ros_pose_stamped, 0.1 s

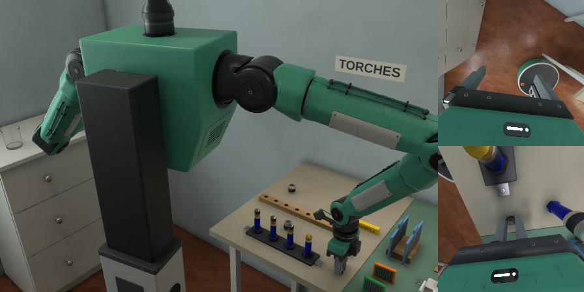R 208 -449 796, 0 1 -100, 97 -23 0, 18. L 453 478 993, 0 0 -100, 0 -100 0, 110. Base. Camera -763 -580 1661, 79 42 -44, 45 -89 -4
right_pose: {position: {x: 0.2085, y: -0.4486, z: 0.7962}, orientation: {x: -0.783, y: -0.621, z: -0.003, w: 0.002}}
right_gripper: {position: 0.0182}
left_pose: {position: {x: 0.4531, y: 0.4784, z: 0.9932}, orientation: {x: 1.000, y: 0.000, z: -0.001, w: 0.000}}
left_gripper: {position: 0.1100}
base: {forward: 0.0000, left: 0.0000, turn_left: 0.000}

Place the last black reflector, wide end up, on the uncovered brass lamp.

right_pose: {position: {x: 0.2093, y: -0.4470, z: 0.8184}, orientation: {x: -0.846, y: -0.532, z: -0.002, w: 0.002}}
right_gripper: {position: 0.0151}
left_pose: {position: {x: 0.4532, y: 0.4779, z: 0.9935}, orientation: {x: 1.000, y: 0.000, z: -0.002, w: 0.001}}
base: {forward: -0.0001, left: 0.0000, turn_left: 0.000}
